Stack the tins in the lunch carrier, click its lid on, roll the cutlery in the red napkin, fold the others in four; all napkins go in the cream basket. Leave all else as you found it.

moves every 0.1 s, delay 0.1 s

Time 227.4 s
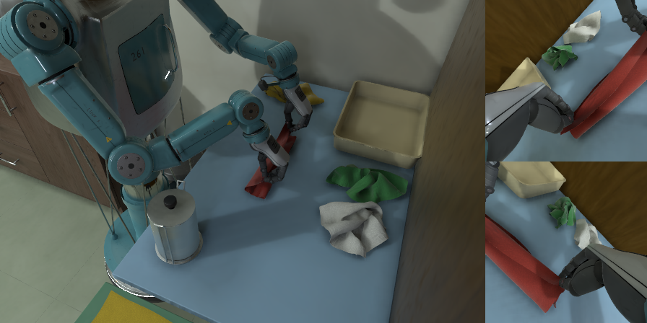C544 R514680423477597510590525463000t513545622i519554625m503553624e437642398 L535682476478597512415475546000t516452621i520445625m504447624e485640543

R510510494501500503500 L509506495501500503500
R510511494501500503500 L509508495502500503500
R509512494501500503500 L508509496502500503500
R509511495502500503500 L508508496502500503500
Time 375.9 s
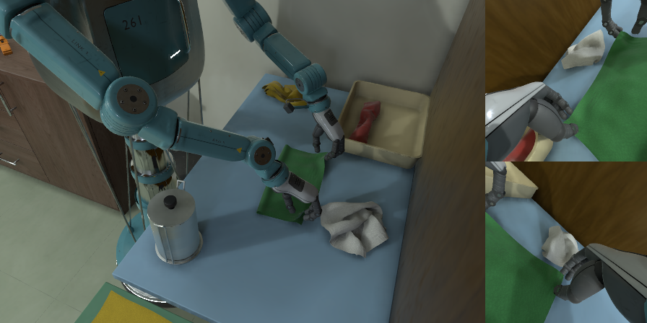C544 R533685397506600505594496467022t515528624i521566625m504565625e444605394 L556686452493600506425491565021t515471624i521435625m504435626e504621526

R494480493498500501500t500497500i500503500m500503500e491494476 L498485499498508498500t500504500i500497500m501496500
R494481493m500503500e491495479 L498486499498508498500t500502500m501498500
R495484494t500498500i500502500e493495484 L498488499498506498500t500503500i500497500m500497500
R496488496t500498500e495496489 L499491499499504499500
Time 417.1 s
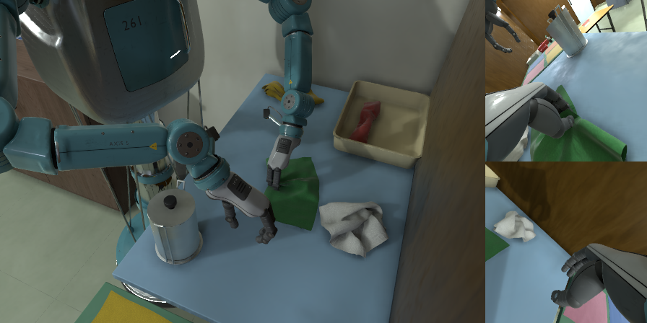C544 R500648357500600500591500459041t515519624i521575625m504575625e408585351 L520693429499600496534505594000t517456620i522442624m504440623e529600507

L498504499t501486495m500505499
L498503499t501486494i499513495
L498503498
L498503498t501485494i499514495m501505498
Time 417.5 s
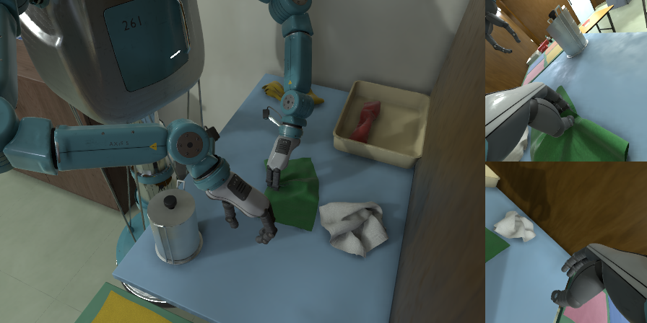C544 R500648357500600500591500459041t515519624i521575625m504575625e408585351 L520693428499600496534505594000t517455621i522441624m504441624e529599506

L498503499
L499503499
L499503499i498515494m500505498
hold
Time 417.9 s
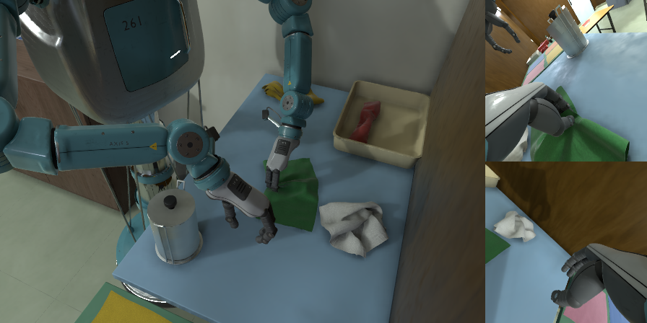C544 R500648357500600500591500459041t515519624i521575625m504575625e408585351 L520693427498600496534505594000t517455621i522441625m505441624e529599505

hold
Lt502484493
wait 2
L500499500
L500497501501500499500
L501498500i500516494
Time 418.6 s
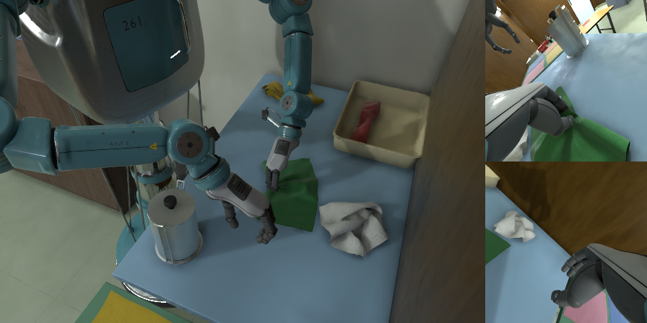C544 R500648357500600500591500459041t515519624i521575625m504575625e408585351 L519692427499600496535504594000t516455621i520441625m504442624e530598505

L500499500501500500500m500506498
L500500500
Li500517494
hold
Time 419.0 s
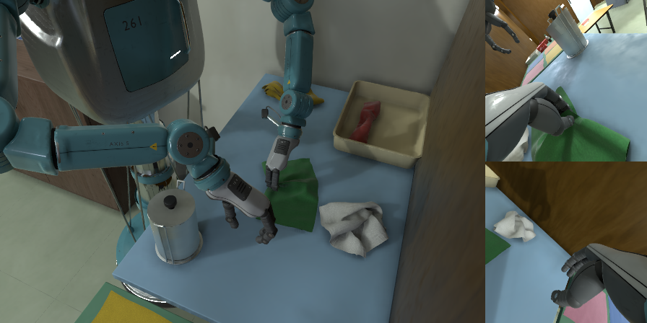C544 R500648357500600500591500459041t515519624i521575625m504575625e408585351 L520692428499600497535503594000t516455621i521441625m504442624e530598504

Lt502483492
Lm500506497
hold
Lt501483492
Lt500490496i498511495m501503498
Lt499505501i498500499m500497500
Lt498515503i499493500m500492501
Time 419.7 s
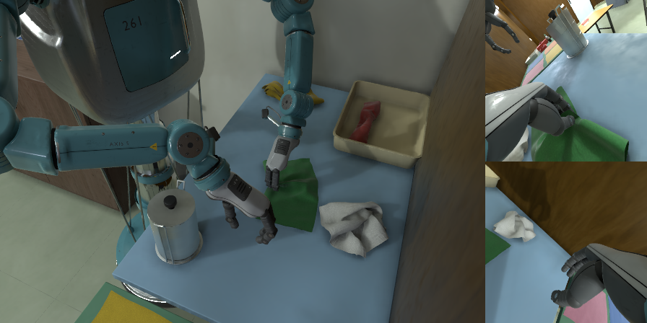C544 R500648357500600500591500459041t515519624i521575625m504575625e408585351 L520692428499600497535503594000t517456622i522442625m504442624e530598504

Lt498517503i500492500m500492501
Lt499514502
Lt500506500m500498500
hold
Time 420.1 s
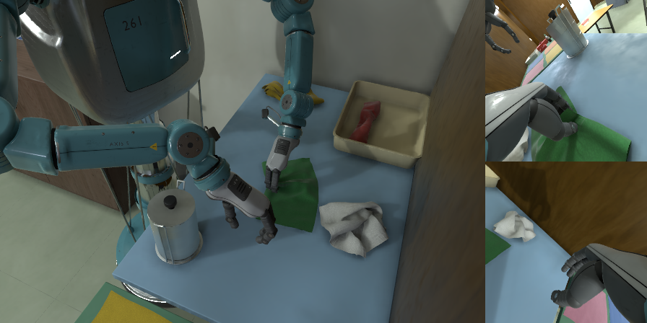C544 R500648357500600500591500459041t515519624i521575625m504575625e408585351 L520692428499600497535503594021t515471624i521435625m504434625e530598504

Li500501500
Li500501500
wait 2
L500498500
L500497500t500502500i500498500m500498500
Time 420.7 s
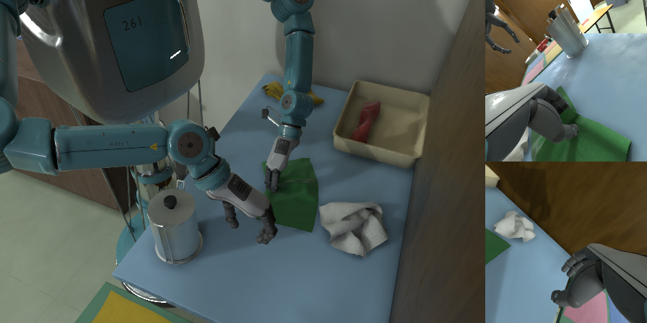C544 R500648357500600500591500459041t515519624i521575625m504575625e408585351 L519692428499600497535503594023t515472624i521435625m504434625e530597504

L500494500
L500491501t500503500i500496500m500497500
L501489501
L501488501t500503500i500496500m500497500
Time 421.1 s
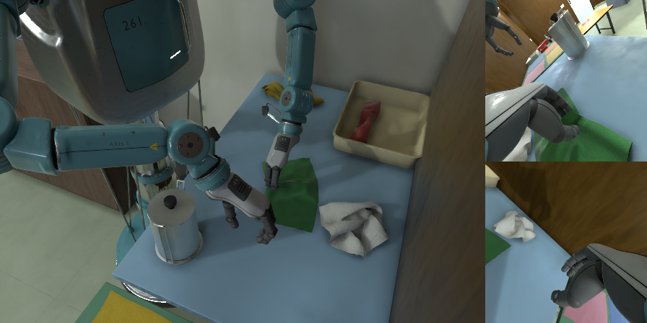C544 R500648357500600500591500459041t515519624i521575625m504575625e408585351 L520689428499600497535503594028t515475624i521432625m504432625e532595504

L500487501
L500487501499500501500t500504500i500497500m500497500
L502488500499499501500i500497500m500497500
L504490498500498500500t500503500m500497500
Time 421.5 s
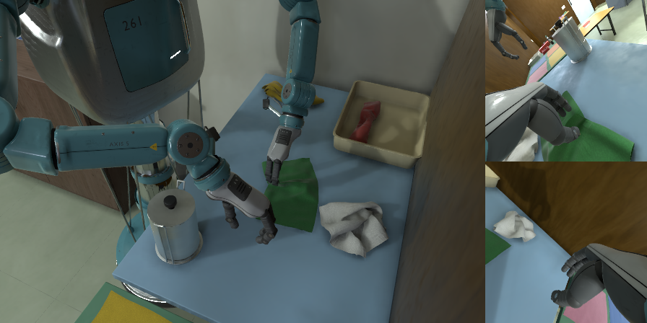C544 R500648357500600500591500459041t515519624i521575625m504575625e408585351 L520684428498600496534504594035t515478624i521428625m504428625e534591506

L506491496501497500500t500505500i500495500m500495500
L508493495501496500500t500503500i500497500m500497500
L509494494500495500500t500508500i500493500m500493500
L510494494500495500500t500503500i500498500m500498500
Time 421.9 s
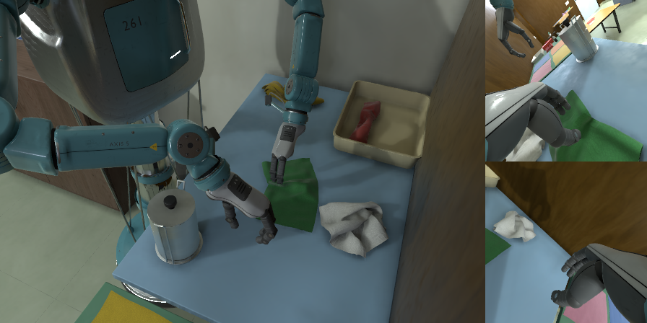C544 R500648357500600500591500459041t515519624i521575625m504575625e408585351 L523680426499600497529503596043t515482624i522424625m504424625e536587505

L511495494501495500500t500507500i500493500m500493500
L511495494501495499500t500502500i500498500m500498500
L509495494501495499500t501507500i500493500m500493500
L507496495501495500500t501508500i500493500m500492500
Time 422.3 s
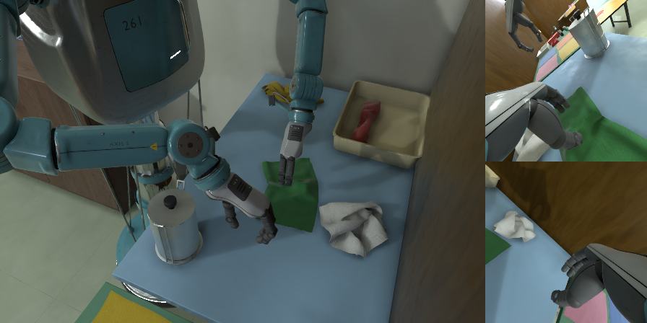C544 R500648357500600500591500459041t515519624i521575625m504575625e408585351 L527678424500600498522502597055t515488624i522418625m504418625e537584503

L506498496m500493500e499503502
L504499498500498500500e498506505
hold
hold
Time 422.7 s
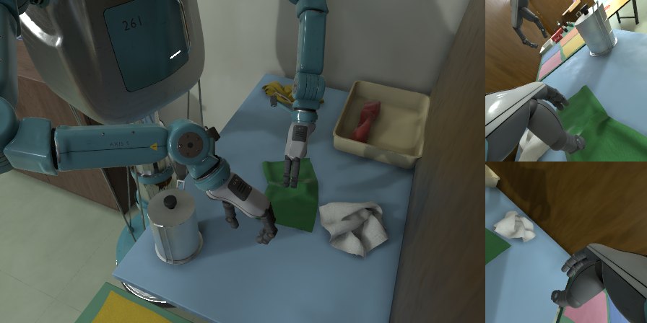C544 R500648357500600500591500459041t515519624i521575625m504575625e408585351 L529677423499600498518502598069t515495624i522411625m504411625e537584503

hold
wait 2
L500499499
L498498497499500501500
L495497494497500502500
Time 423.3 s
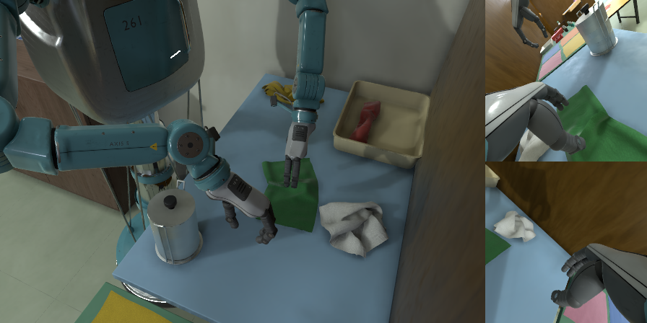C544 R500648357500600500591500459041t515519624i521575625m504575625e408585351 L529677422499600498518502598069t515495624i522411625m504411625e537584503

L492496491495500503500
L491494487493500504500
L490492484492499504500e498506499
L489491482491498505500e498505498
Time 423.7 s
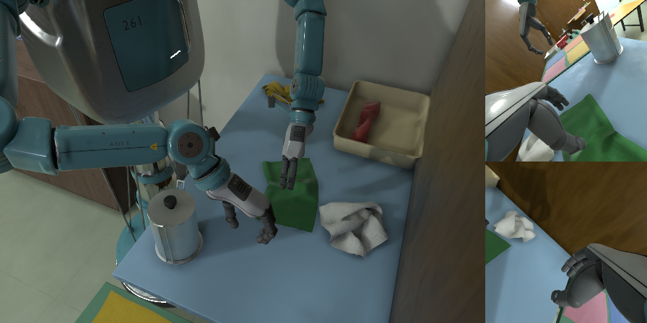C544 R500648357500600500591500459041t515519624i521575625m504575625e408585351 L525674417494599489517512598069t515495624i522411625m504411625e536587503

L489488479489497505500e497507498
L491486477488496505500e495509500
L493485476487494505500e494512500
L497484476487492504500
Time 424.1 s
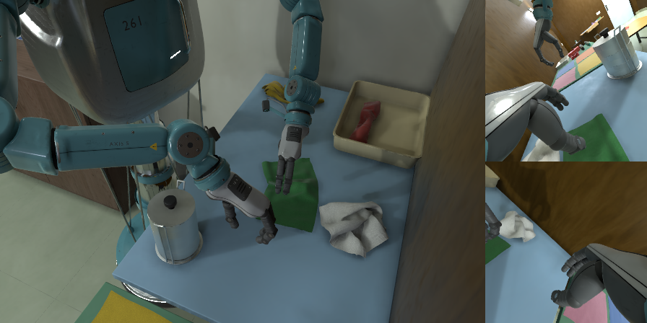C544 R500648357500600500591500459041t515519624i521575625m504575625e408585351 L521668406488595471509530595069t515495624i522411625m504411625e534590502

L501485478488490503500
L505486479489488503500e494512500
L510488481491486503500e492515501
L513493486494484502500e491515502
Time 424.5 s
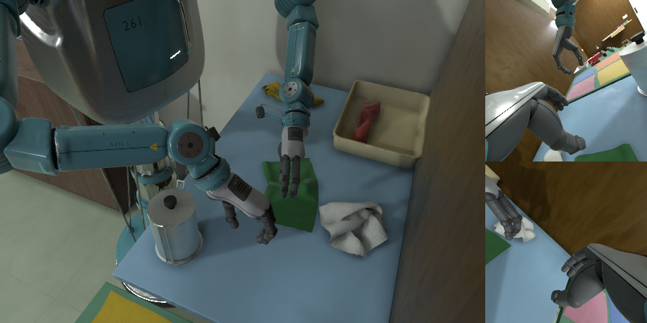C544 R500648357500600500591500459041t515519624i521575625m504575625e408585351 L523662396490589455491545589069t515495624i522411625m504411625e531595502

L516498490497483502500e491514501
L516504496501483503500e490515502
L515510502505483503500e490515502
L512516507508484504500e490515502
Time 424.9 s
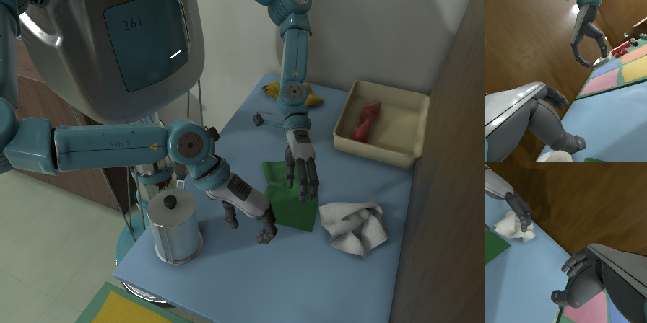C544 R500648357500600500591500459041t515519624i521575625m504575625e408585351 L530662394497588453470544585069t515495624i522411625m504411625e529600502

L509520512512487504500e489515503
L506521516514491503500e489514504
L503519519515497501500e490512505
L502515519515503499500e492510506
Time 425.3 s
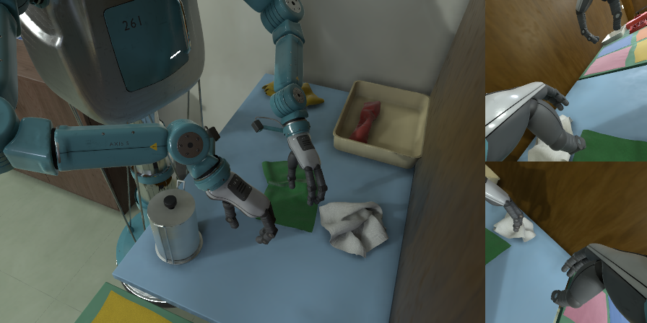C544 R500648357500600500591500459041t515519624i521575625m504575625e408585351 L533672401499596472454525585069t515495624i522411625m504411625e523607504

L502510518514507497500e493509506
L501508517512509497500e494508507
L500506517510511497500e494507507
L499505517509513498500e494507507
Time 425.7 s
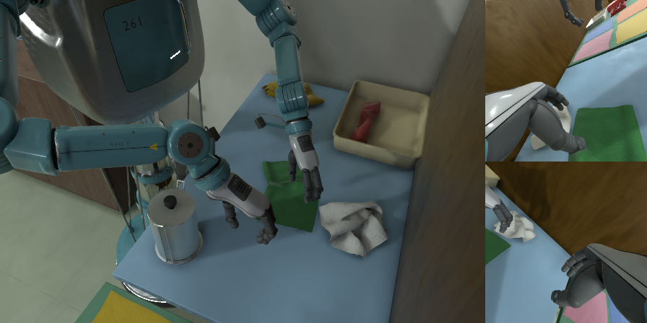C544 R500648357500600500591500459041t515519624i521575625m504575625e408585351 L534676409500599488464511593069t515495624i522411625m504411625e521610506

L499504516508514498500e494506506
L497503514507514499500e494506506
L496501513505514500500e495505506
L496500512503514500500e495505506
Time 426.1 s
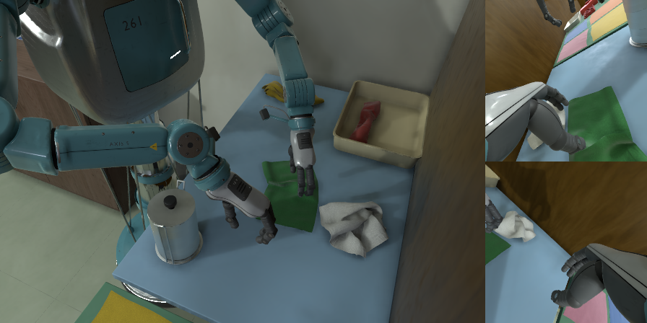C544 R500648357500600500591500459041t515519624i521575625m504575625e408585351 L532677416500600499486501599069t515495624i522411625m504411625e518613510

L496499511502514500500e496504506
L496499509501513500500e496503505
L497498508500512500500e496503504
L497498506499510500500e496503504
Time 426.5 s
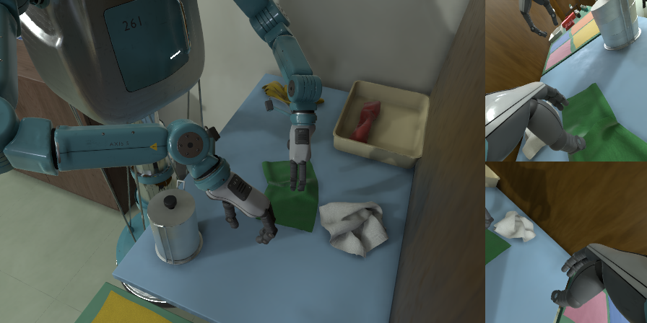C544 R500648357500600500591500459041t515519624i521575625m504575625e408585351 L531676421500600501505499600069t515495624i522411625m504411625e516615512

L497499505499509501500e497503503
L498498504499507501500e498502502
L498498503499505500500e499501502
L498499502499503500500
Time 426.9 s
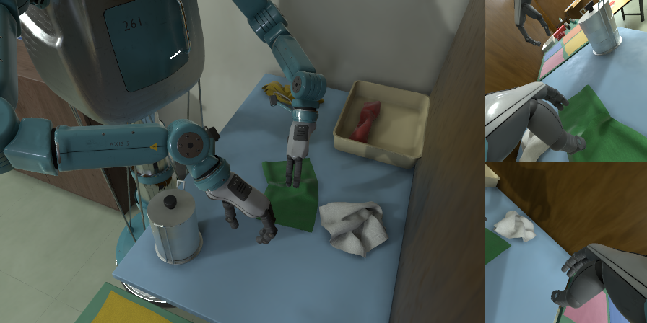C544 R500648357500600500591500459041t515519624i521575625m504575625e408585351 L530676422500600499516501599069t515495624i522411625m504411625e515616513

L499500502500502500500
hold
hold
L500505499
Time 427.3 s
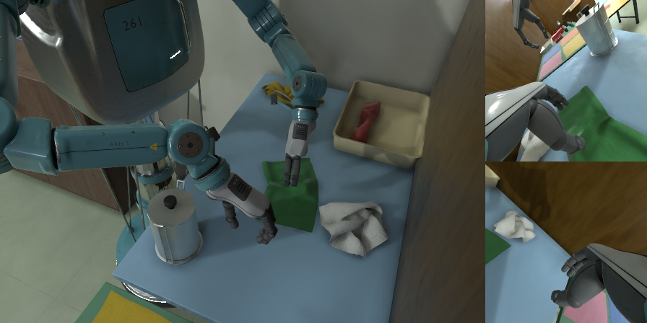C544 R500648357500600500591500459041t515519624i521575625m504575625e408585351 L529676423500600499518501598069t515495624i522411625m504411625e515615513

L500510499t500501500i500498500m500499500
L499516499t500502500m500498500
L499520498t500501500m500499500
L499520499t500502500i499498500m500498500
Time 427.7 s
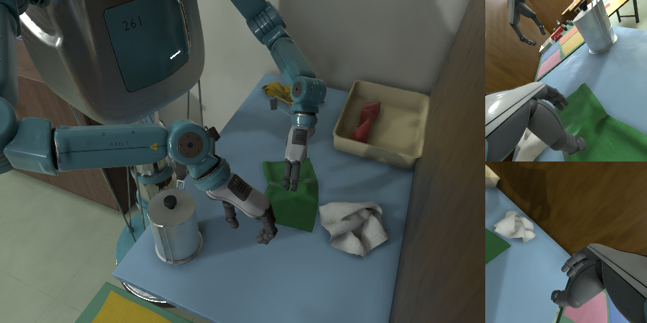C544 R500648357500600500591500459041t515519624i521575625m504575625e408585351 L529681422499600499518501598072t515496624i522410625m504410625e514616512

L500518499
L499516500
L500514500
L500511500
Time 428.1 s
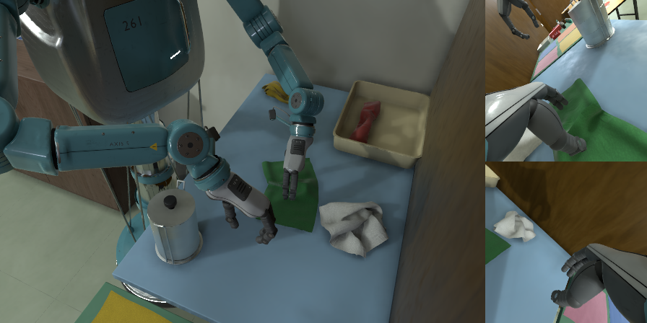C544 R500648357500600500591500459041t515519624i521575625m504575625e408585351 L529688422499600499518501598075t515498624i521408625m504408625e512618509

L500507500
L500504500
hold
hold
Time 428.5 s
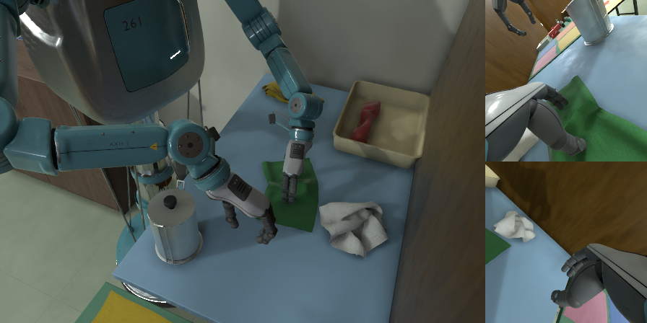C544 R500648357500600500591500459041t515519624i521575625m504575625e408585351 L529691422500600499518501598075t515498624i521408625m504408625e511618508

hold
L500500500
L500502500
L500504500
L500505500
L500505500
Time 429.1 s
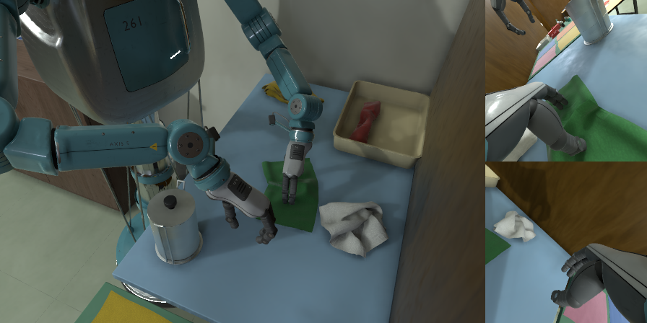C544 R500648357500600500591500459041t515519624i521575625m504575625e408585351 L529692422500600499518501598075t515498624i521408625m504408625e511619507

L500504500
L500505501t500498500i500502500m500502500
L500505501t500497500
Li500501500m500501500
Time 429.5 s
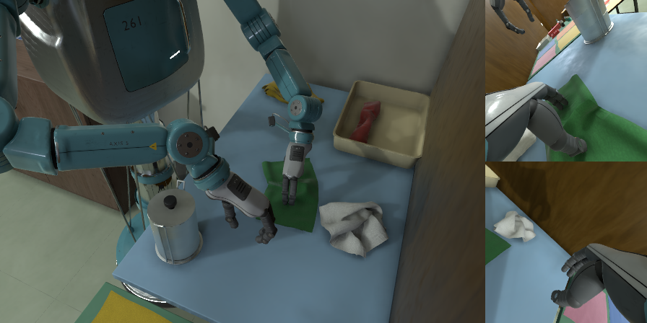C544 R500648357500600500591500459041t515519624i521575625m504575625e408585351 L529693422500600499518501598074t515499624i521410625m504409625e510619506

L500504501t500485500i500507500m500504500
Lt501475499i500514500m500508500
Lt501471498i500517500m500510500
Lt502476497i500515499m500510499
L499504502t501488498m500509499
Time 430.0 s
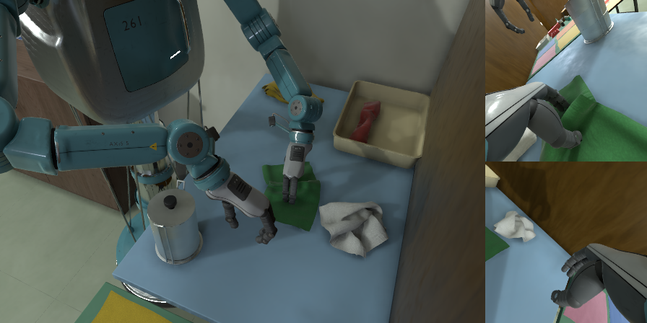C544 R500648357500600500591500459041t515519624i521575625m504575625e408585351 L529693421500600498518502598040t516475623i521423625m504418625e510619506

L500504503500500500500t500498500i500505499
Lt499509502i500497500m500499501
Lt499518503i500490501m500494501
L500503502t499520502i501489501m500492501
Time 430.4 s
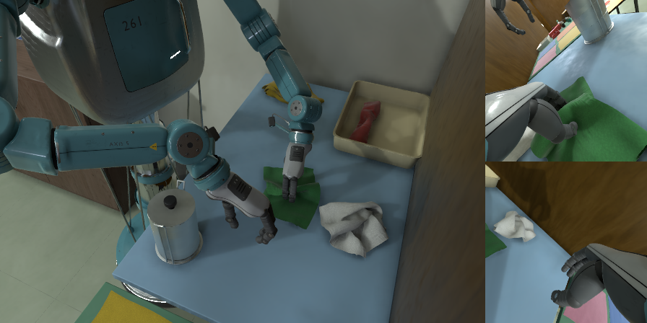C544 R500648357500600500591500459041t515519624i521575625m504575625e408585351 L529693421500600497518503598029t516470622i521428624m504424624e510619506

Lt499520502i501490501m500494501
Lt500517500i500495500
Lt500514500i500499500
Lt501511500
